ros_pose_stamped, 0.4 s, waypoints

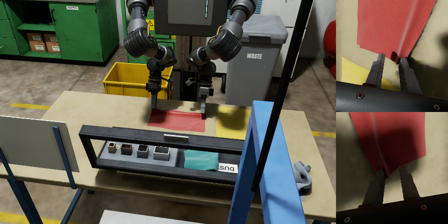R 347 -152 44, 45 -1 -89, 89 -1 45, 26. L 354 98 44, 45 -1 -89, -89 2 -45, 26. Base. Camera 1513 84 884, -80 -11 -60, -14 99 0
right_pose: {position: {x: 0.3465, y: -0.1520, z: 0.0441}, orientation: {x: 0.693, y: 0.683, z: 0.162, w: 0.164}}
right_gripper: {position: 0.0261}
left_pose: {position: {x: 0.3542, y: 0.0977, z: 0.0440}, orientation: {x: -0.682, y: 0.695, z: -0.163, w: 0.161}}
left_gripper: {position: 0.0256}
base: {forward: 0.0000, left: 0.0000, turn_left: 0.000}

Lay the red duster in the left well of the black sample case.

right_pose: {position: {x: 0.3336, y: -0.1516, z: 0.0727}, orientation: {x: 0.699, y: 0.688, z: 0.136, w: 0.138}}
right_gripper: {position: 0.0301}
left_pose: {position: {x: 0.3418, y: 0.0979, z: 0.0733}, orientation: {x: -0.688, y: 0.700, z: -0.135, w: 0.132}}
left_gripper: {position: 0.0296}
